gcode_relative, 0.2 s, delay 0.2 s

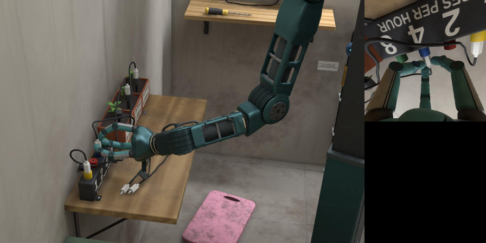R 498 310 103, 94 34 -5, -20 65 73, 11, tips 0 -9 147, 20 11 153, -8 5 149. Base. Camera -303 1299 955, 41 -74 -53, -87 -49 2

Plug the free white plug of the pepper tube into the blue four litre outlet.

G91 G1 X-20.4 Y-6.6 Z14.4 A4.6 B-0.2 C0.4 S49.2
M100 (thumb) 0.0 -8.1 1.4
M100 (index) 3.6 1.8 -0.3
M100 (middle) -5.6 3.5 0.8
